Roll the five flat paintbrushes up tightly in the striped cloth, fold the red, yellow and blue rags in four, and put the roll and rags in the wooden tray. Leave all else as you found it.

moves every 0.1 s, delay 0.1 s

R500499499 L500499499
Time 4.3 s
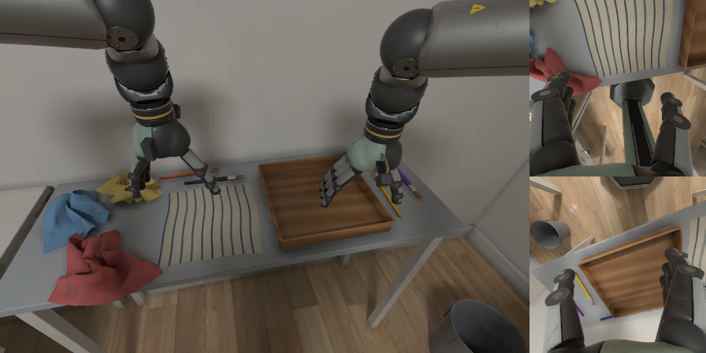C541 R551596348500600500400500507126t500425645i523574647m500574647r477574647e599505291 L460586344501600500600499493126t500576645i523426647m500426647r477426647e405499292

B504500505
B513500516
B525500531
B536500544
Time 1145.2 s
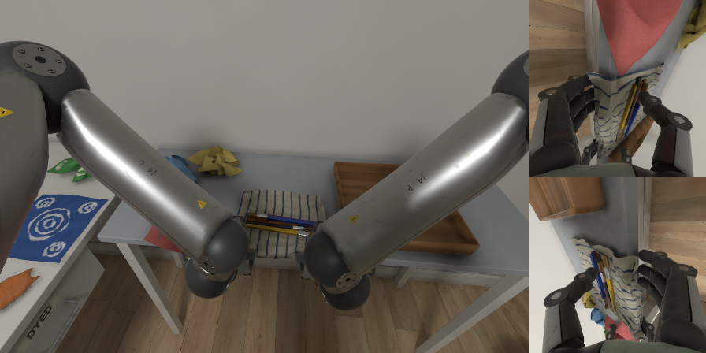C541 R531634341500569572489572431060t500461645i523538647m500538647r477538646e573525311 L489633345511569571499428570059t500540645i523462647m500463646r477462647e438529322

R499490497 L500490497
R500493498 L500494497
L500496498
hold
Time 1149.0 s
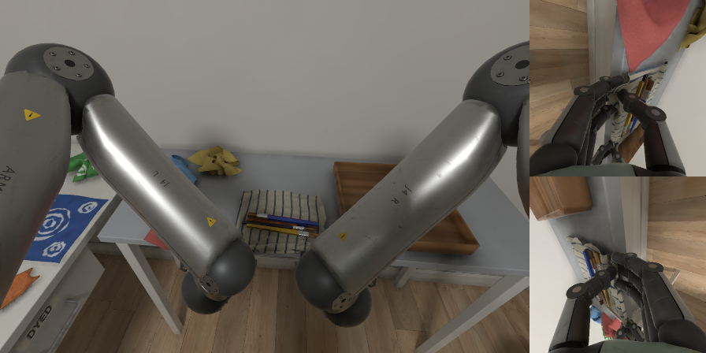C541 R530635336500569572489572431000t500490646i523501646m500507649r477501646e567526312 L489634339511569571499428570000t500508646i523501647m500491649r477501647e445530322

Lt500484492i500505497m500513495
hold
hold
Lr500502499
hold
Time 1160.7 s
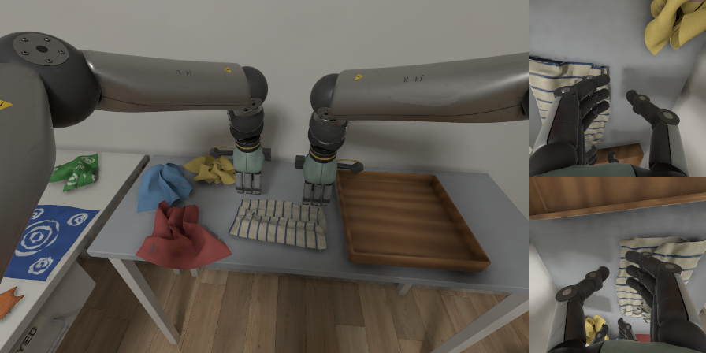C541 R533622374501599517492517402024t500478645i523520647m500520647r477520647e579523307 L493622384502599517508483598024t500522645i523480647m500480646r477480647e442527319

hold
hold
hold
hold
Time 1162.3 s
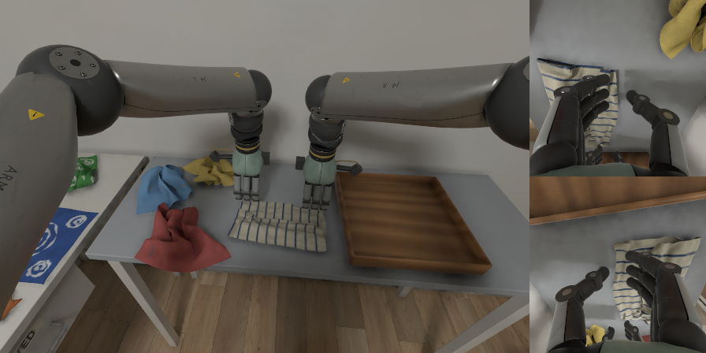C541 R534626373500600500488500401024t500478645i523520647m500520647r477520647e572528312 L492626380500600500510500600024t500522645i523480647m500480646r477480647e449531322

R501512497 L498512494495501501500
R500511498 L499510497
R500508498 L499507498500500500500
R500505499 L500504498
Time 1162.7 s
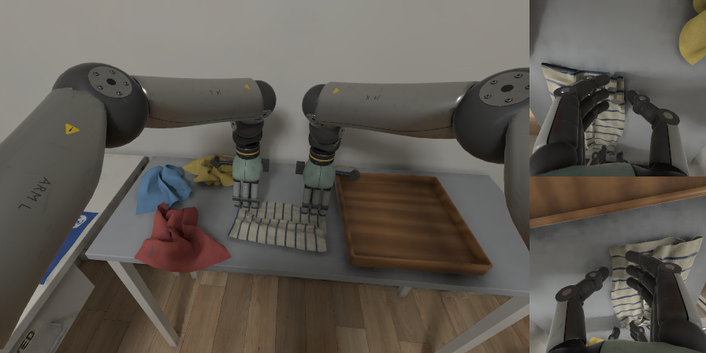C541 R534632373498600492485491401024t500478645i523520647m500520647r477520647e569534313 L491632378499600491511509599024t500522645i523480647m500480646r477480647e454536323

hold
hold
R500499498
hold
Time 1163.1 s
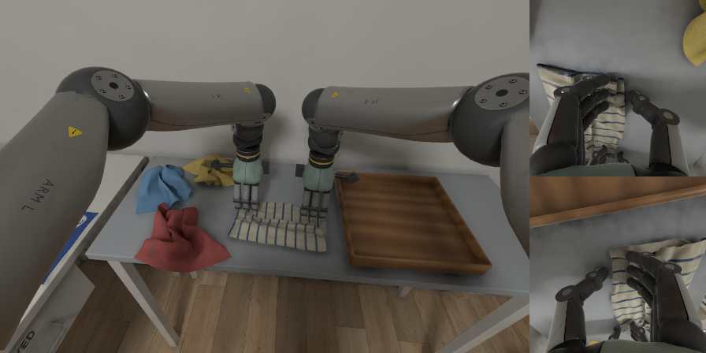C541 R534633373498600492485492401024t500478645i523520647m500520647r477520647e569535314 L491633378499600491511509599024t500522645i523480647m500480646r477480647e453537323

L499500499
R500500499 L499501499
R500501499 L500501498
R500502498 L500501498
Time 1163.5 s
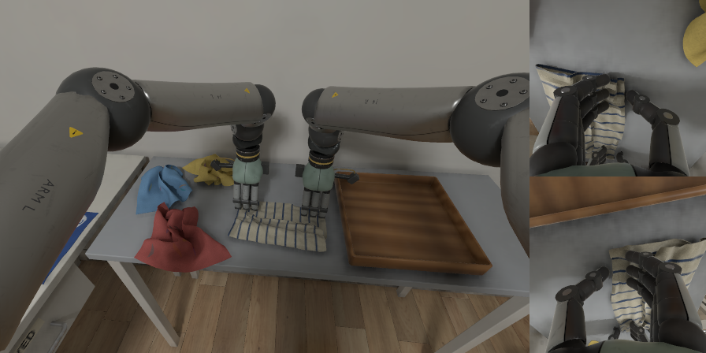C541 R534633373498600492485492401024t500478645i523520647m500520647r477520647e569535314 L491633378499600491511509599024t500521645i523480647m500480646r477480647e454537323

R500502498 L500502498
R500502498499500500500
hold
L499502498
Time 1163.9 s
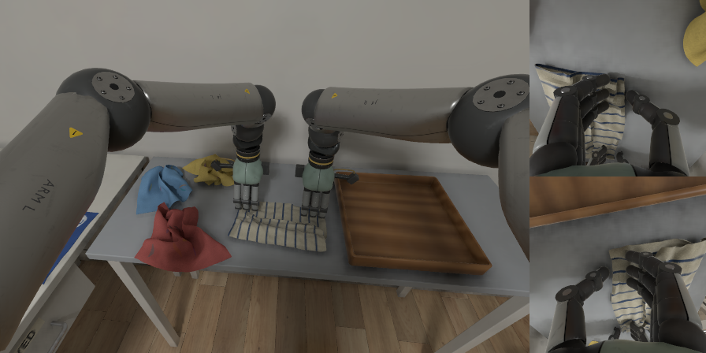C541 R534634373498600492485492401024t500479644i523520647m500520647r477520647e568535314 L491633379499600492511508599023t500521645i523480647m500480646r477480647e453537323

R500502497t500499501
hold
Lt500501501
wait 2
R500503498501500499500 L499503497501500500500t500502501
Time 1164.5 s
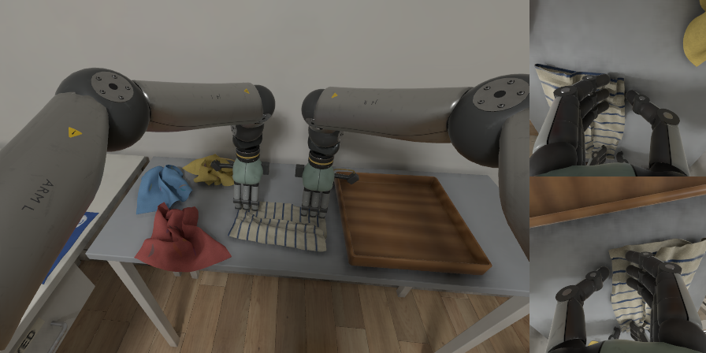C541 R534634373498600492485492401024t500478645i523520647m500520647r477520647e568535314 L491633379499600492511508599023t500521645i523480647m500480646r477480647e453537323

R500503497503499499500 L499503497504500500500
R500503497504499499500 L499503497504500500500
hold
R500502498t500499501
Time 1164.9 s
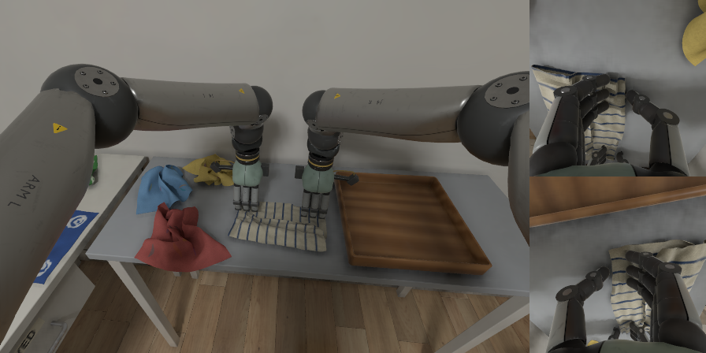C541 R534634373500600496486496401024t500479645i523520647m500520647r477520647e571534314 L491633379499600497511503599023t500521645i523480647m500480646r477480647e449536324

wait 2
Lt500502500
hold
Rt500498501
hold
R500502497t500504500i500496500m500497500r500496500 Lt500498501i500504500m500503500r500503500
R500502496t500505500i500495500m500495500r500495500 L499501497t500496501i500505500m500505500r500505500
R500502495t500506500i500495500m500495500r500495500 L499502495i500506500
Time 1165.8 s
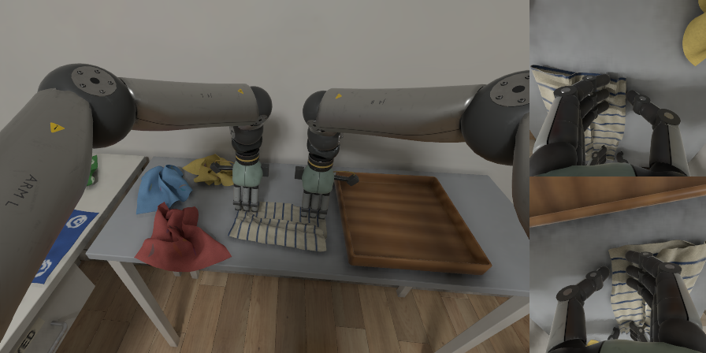C541 R534634373500600497486497401023t500479645i523519647m500519647r477519647e571534314 L491634379499600497511503599023t500522645i523481647m500480646r477481646e449536324

R499502494t500506500i500495500m500495500r500495500 L499502494t500495500i500506500m500505500r500505500
R499502494t500506500i500495500m500495500r500495500 L499502494t500494500i500506500m500505500r500505500
R500501495t500506500i500495500m500495500r500495500 L499502494t500494500i500506500m500505500r500505500
R500502495t500505500i500494500m500495500r500494500 L499502494t500494500i500506500m500505500r500505500
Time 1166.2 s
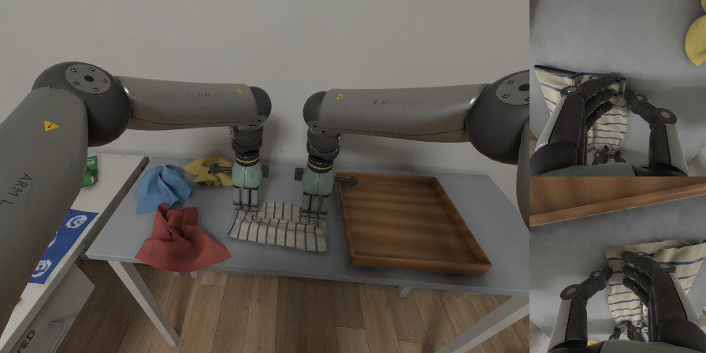C541 R534634372500600497486497401011t500485645i523513647m500513647r477513647e572533313 L491633377499600497511503599013t500518645i523488647m500486647r477487647e448535323

R500502495t500505500i500494500m500495500r500494500 L499502494t500494500i500506500m500505500r500505500
R500502495t500505500i500494500m500495500r500494500 L499502495t500494500i500506500m500505500r500505500
R500502496t500505500i500494500m500495500r500494500 L499502496t500494500i500506500m500505500r500505500
Rt500505500i500494500m500494500r500494500 Lt500495500i500505500m500505500r500505500
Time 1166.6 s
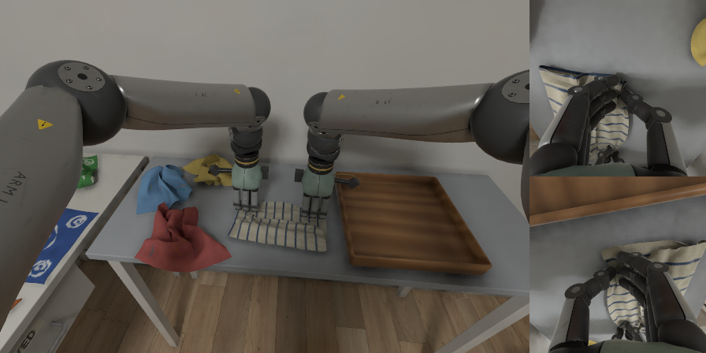C541 R534634370500600497486497401000t500490645i523506647m500508647r477506647e574533313 L491633376499600497511503599001t500511645i523495647m500492647r477492647e446535323

Rt500505500m500494500 L499503498t500494500m500506500r500505500
Rt500506499m500494499 Lt500493499m500507499r500505500
Rt500503499i500497499m500497499r500498499 Lt500497498i500502499m500504498r500501499
Rt500509496i500495498m500493497r500495498 L499503498t500491496i500504498m500507497r500503498
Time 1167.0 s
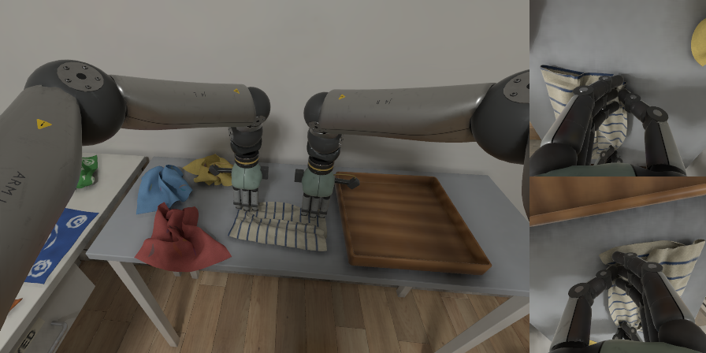C541 R534634370500600497486497401000t500492646i523501647m500505648r477501647e574533313 L491633376499600497511503599000t500510646i523499647m500493649r477498647e446535323

Rt500513494i500494497m500490496r500493497 Lt500486494i500506497m500510496r500505498
Rt500515493i500494497r500494497 Lt500484492i500506497m500512495r500506497
R500502498t500514493m500489496 Lr500505498
Rm500489495
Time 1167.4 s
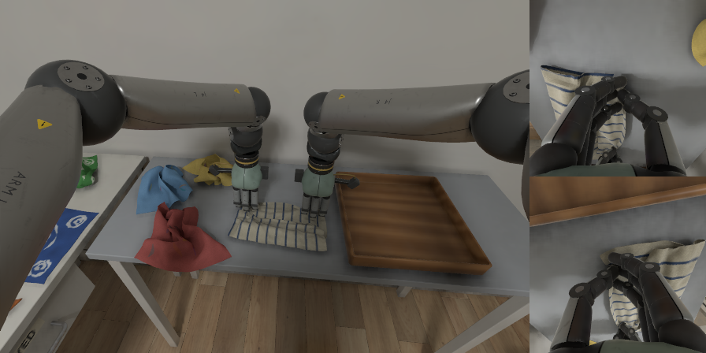C541 R534634370500600497486497401000t500494645i523495645m500506648r477495645e574533313 L491633376499600497511503599000t500508646i523504645m500493648r477503645e446535323

Lt500485493r500501500
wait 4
R500500498 L499501498
R500498498 L499500497
R499494497499500500500 L500497497499501499500
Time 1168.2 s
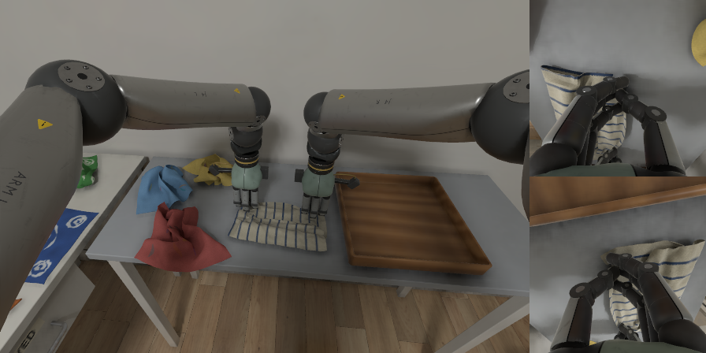C541 R534634370500600496486496401000t500495645i523494644m500507648r477494644e574533313 L491633376499600496511504599000t500505644i523506644m500491649r477505644e446535323

R499490497 L500493497498501499500
R499487496498501501500 L499489496498500500500t500492496
R499486494497501501500m500487495 L499488495498500501500
R500486493497500501500 L500488494497500501500
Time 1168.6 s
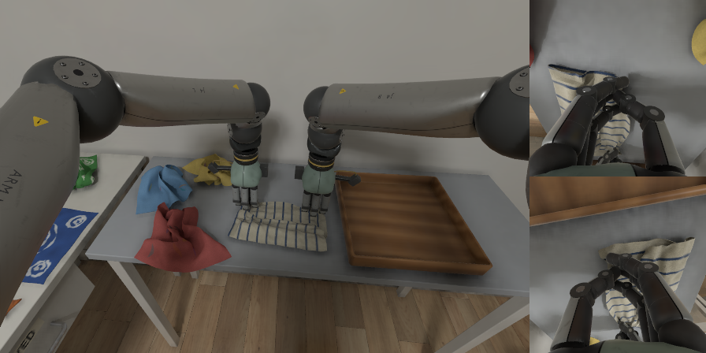C541 R533630369499600494485494401000t500496645i523494644m500508648r477494644e574531312 L491631374500600494512506599000t500501643i523506644m500491649r477505644e446533323

R499486492496500500500 L499488493496500500500
R500488491497500500500t500498500i500510503m500496498r500510503 L499489491497500500500
R499488490 L498490491
R499489489t500499500 L499492490
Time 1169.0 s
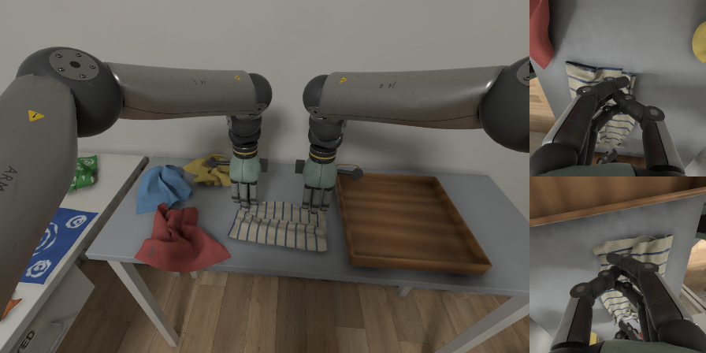C541 R533625366499599490485490402000t500495645i523495644m500508649r477496644e573528311 L490626372499599490512510599000t500501643i523506644m500490649r477505644e447531322

R499492490t500502499m500496498 L499493491
R500495493t500504499i500501500m500496498r500501500 L499495494t500505502i500490503m500506497r500491503
R500496496r500499500 L500497496
Lm500506497
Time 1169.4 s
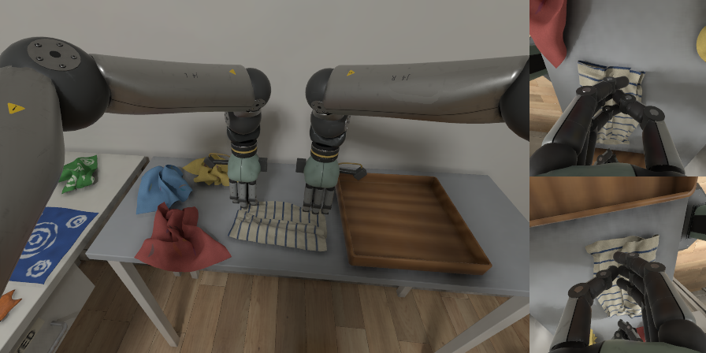C541 R533621362498599490485489402000t500493645i523503647m500507648r477504647e576525310 L490623369499599489512511599000t500502643i523504644m500490649r477503644e444528321

Rt500503499 Lt500499500i500498500m500507497r500499500
Rt500502499r500500499 Lt500499500m500506497r500500499
Rt500501499r500501500 Lr500500499
Rr500501500
Rt500502499 Lr500500501
Rr500499500
Rt500503499 L499500499
Lt500501500m500505498
hold
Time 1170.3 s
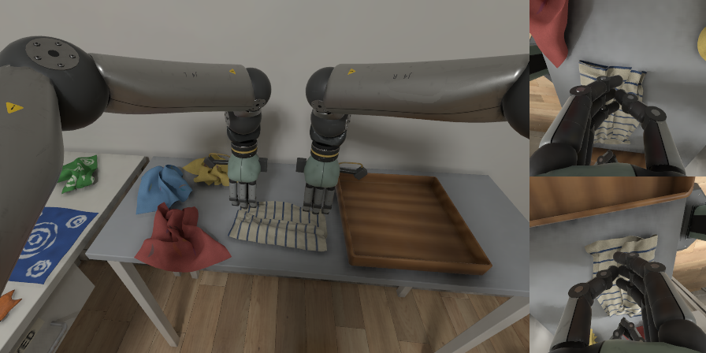C541 R533621362498599489485489402000t500493645i523503646m500508648r477503646e576525310 L490623368499599489512511599000t500504644i523498646m500491649r477497647e444528321

hold
Rt500502499r500501500
Lt500499500
hold
hold
hold
Lt500500499
hold
hold
Lt500499500r500500499
Rm500496499 Lt500499500
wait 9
Rm500497498
hold
hold
Rm500496499r500499500
hold
hold
hold
hold
hold
Rr500501500 Lm500504498
hold
Lt500500499
hold
hold
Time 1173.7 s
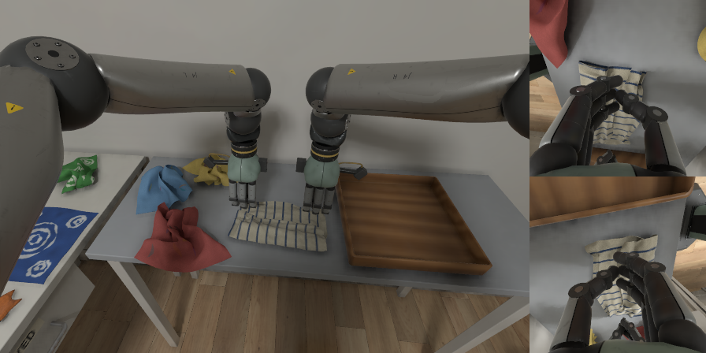C541 R533621362498599489485489402000t500493645i523503646m500508648r477503646e576525310 L490623368499599489512511599000t500505643i523498646m500492648r477497646e444528321

hold
Lt500499500
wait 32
Lt500499500
Rt500501499 Lt500499500
Lt500499500
Rr500499500 Lt500499500
Rt500503499i500499500 Lt500499500
R501499498t500499499i500503500m500500499r500503500 L500499498500499500500t500504501i500496501m500500499r500497501
R502498498t500486501i500516502m500513501r500516502 L501498498501497500500t500519503i500482503m500485501r500482503
R503497497501500501500t500471501i500526501m500521500r500526501 L501497497501494500500t500529502i500469502m500470500r500469502
R506496496502499501500t500469500i500529500m500525499r500529500 L502495497501491501500t500535500i500468500m500467499r500468500
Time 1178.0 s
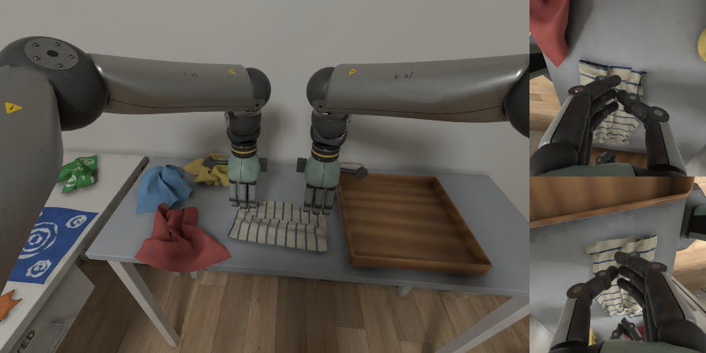C541 R533621362498599489485489402002t500490645i523507647m500510648r477507647e577525310 L490623368499599490510510599003t500510644i523492647m500489648r477493647e443528321

R509494496503499502500i500522499m500521499r500522499 L503494496501487501500i500477498m500478498r500477498
R510493496503499502500m500514499 L504493495502485500500t500516499i500486499r500486499e499494498
R511493496503499502500t500495499 L504493495502484500500i500493499e499492497
R510493495503499502500 L504492495502483501500t500503500r500497500
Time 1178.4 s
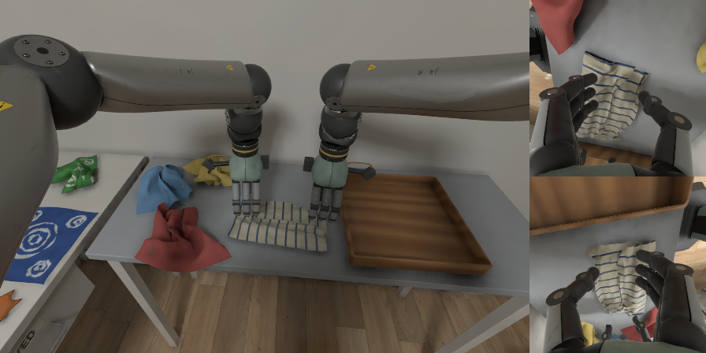C541 R536619361496600493486493401057t500462645i523536647m500536647r477536647e583523308 L491621367500600491492509599066t500542645i523461647m500458647r477461647e442527321

R511493495503500502500m500500499r500501500 L504493495502483501500t500501500
R511493496503500502500 L503493495503483501500
R510493496503499502500 L503493495502483501500t500499500m500501500e500494498
R509493495502499502500 L504493495502484500500e502491497
